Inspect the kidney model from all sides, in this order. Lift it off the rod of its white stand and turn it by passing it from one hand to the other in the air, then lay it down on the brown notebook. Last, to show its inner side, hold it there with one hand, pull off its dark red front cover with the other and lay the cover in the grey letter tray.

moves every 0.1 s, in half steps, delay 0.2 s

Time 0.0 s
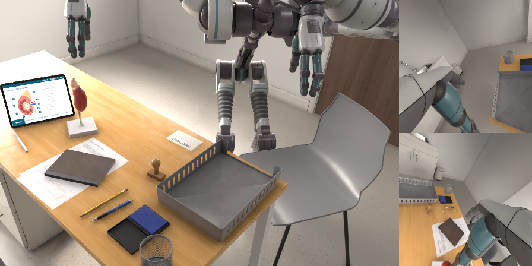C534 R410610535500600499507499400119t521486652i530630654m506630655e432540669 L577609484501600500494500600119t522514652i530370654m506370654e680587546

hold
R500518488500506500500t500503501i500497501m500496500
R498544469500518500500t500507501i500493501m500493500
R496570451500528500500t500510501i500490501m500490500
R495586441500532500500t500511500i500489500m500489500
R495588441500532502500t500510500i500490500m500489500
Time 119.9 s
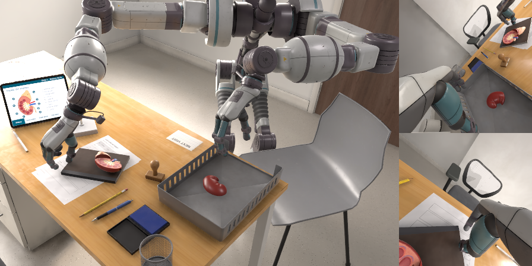C534 R392697488492599510428501431013t521534653i523581655m509554592e403611611 L533658471517597483573500569094t521499654i530385655m506384655e653606531

hold
Rt501501501
hold
Rt501499501
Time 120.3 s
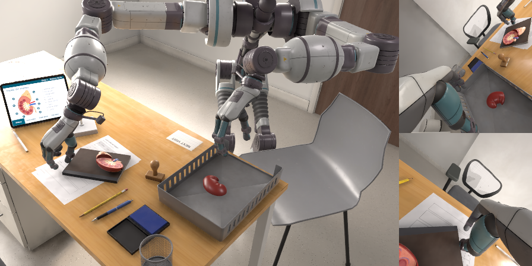C534 R392697488492599510428501431011t520537653i523581655m509554592e403611611 L533658471517597483573500569094t521499654i530385655m506384655e653606531

R494522501
hold
Rt502498500
R500500500t502497500i500502500
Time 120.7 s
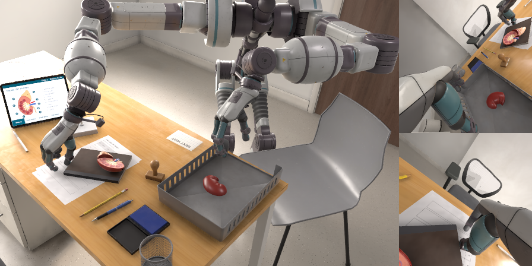C534 R391699488491599510428500431010t521537653i523580655m509554592e403611612 L533659471517597483573500569094t521499654i530385655m506384655e653606531

R502486498t501492500i499506500
R506468499500498500500t501488500i499511500
R518456500500490498500t501484500i499511500
R528456504499480496500t501484500i499510500
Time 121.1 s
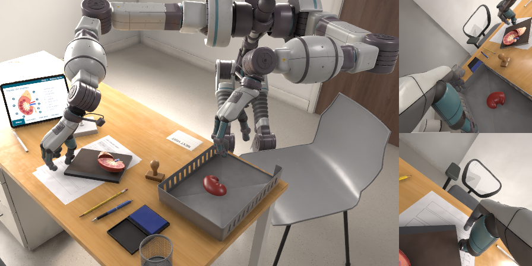C534 R391697488490599510428500431019t522530653i522586655m509554592e402611613 L533659470517597483573500569094t521499654i530385655m506384655e653606531

R535472509497472494500t499489500i499509500
R539490511497468494500t499496500
R541498511497466492500t499500500
R541500511495464491500
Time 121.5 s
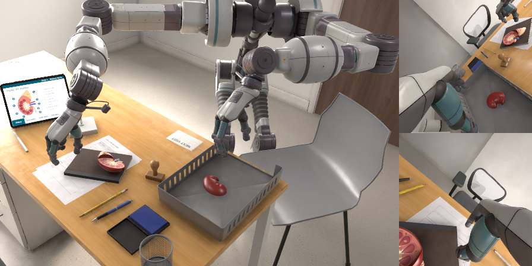C534 R398690489492599506442500419040t522515653i521598655m509554592e401617621 L533659471517597483573500569094t521499654i530385655m506384655e653606531

R541498511495464491500
R541502513495464491500
R539510511497468492500
R533520508497472492500
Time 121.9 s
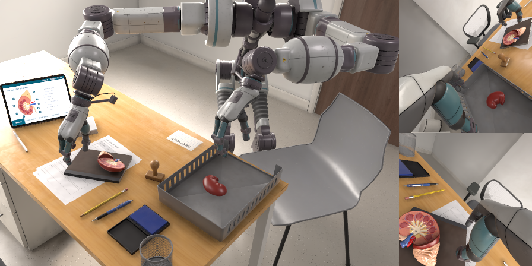C534 R407690491496600502464500407040t521516653i521599655m509554592e400624629 L533659471517597483573500569094t521499654i530385655m506384655e653606531

R522526505499480494500
R512530504
R504528502
R500522500
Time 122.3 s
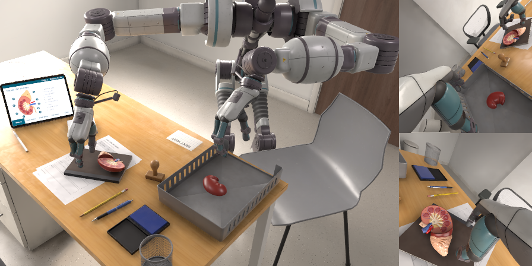C534 R412695493500600500478500402040t521516653i521599655m509554592e400627631 L533659471517597483573500569094t521499654i530385655m506384655e653606531

R498518500
R500524502500500500500
R498530502t500501500
R496536501i500501500
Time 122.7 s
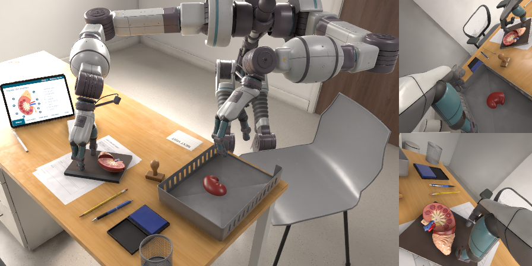C534 R413697493500600499478499402039t521517653i521599655m509554592e400627631 L533658471517597482573500569094t521499654i530385655m506384655e653606531

R488538500
R480538497
R468538496
R461536493t497502500
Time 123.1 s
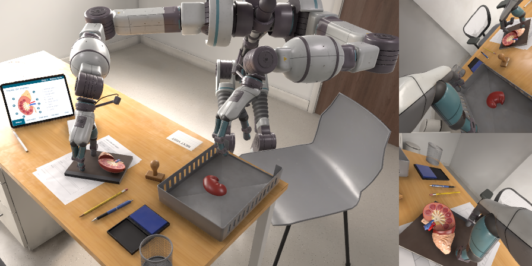C534 R412697491500600499479499402041t525515653i522598654m509554592e400625630 L533658471517597482573500569094t521499654i530385655m506384655e653607531

R455536492i499503501
R455536490t494504500
R455536490
R457536492t494505500i499504500
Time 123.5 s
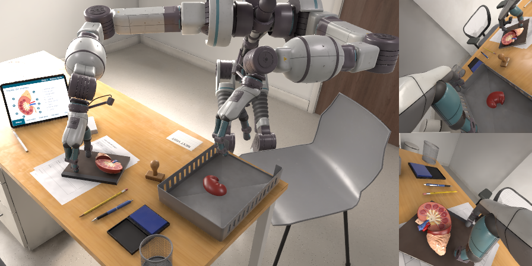C534 R406697489501600499479499402041t524514653i522597655m509554592e400624628 L533658471517597482573500569094t521499654i530385655m506384655e653607531

R461536493t494505500i499505500
R466536496t494505500
R476536499t493505499
hold
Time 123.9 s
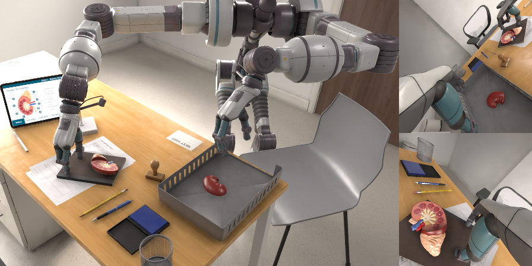C534 R401697487501600499479500402040t523516653i522599655m509554592e400621625 L533658471517597482573500569094t521499654i530385655m506384655e653607531

Rt493504499
R489536505502500502500i499501500
hold
hold
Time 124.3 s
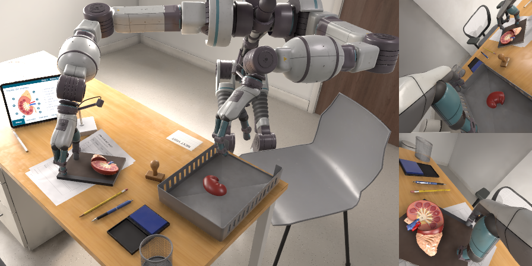C534 R400697486500600499479499402038t519520652i521602655m509554592e400621625 L533658471517597482573500569094t521499654i530385655m506384655e653607531

Rt498499501i499499500
hold
Rt499498501i499498500
Rt499497501i500498501
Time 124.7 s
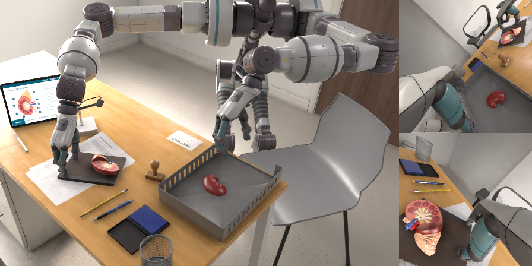C534 R400697486500600500479500402037t520520653i521601654m509554592e400620624 L533658471517597482573500569094t521499654i530385655m506384655e653607531

Rt499497501
Rt498496501i500498501
Rt498497500i500499500
Rt497497500
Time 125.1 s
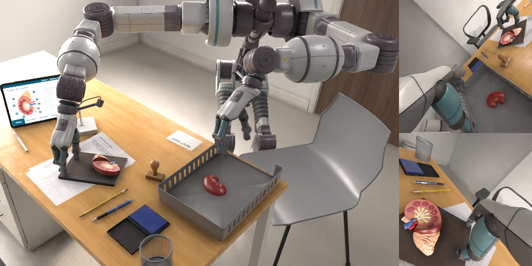C534 R400697486500600499479499402038t522518654i521599655m509554592e400620624 L533658471517597482573500569094t521499654i530385655m506384655e653607531

Rt497497500
Rt496498500
Ri500502500
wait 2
Ri499503500
R491530505
R494518503i499504500
R494498501
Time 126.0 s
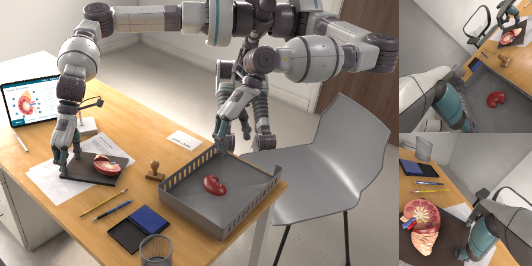C534 R400697486501600500479500402039t524516654i522598655m509554592e400620624 L533658471517597482573500569094t521499654i530385655m506384655e653607531

R496476501i499504500
R502446498t499496500i499506500
R510420497t502494500i500506500
R531420498t502493500i500506500
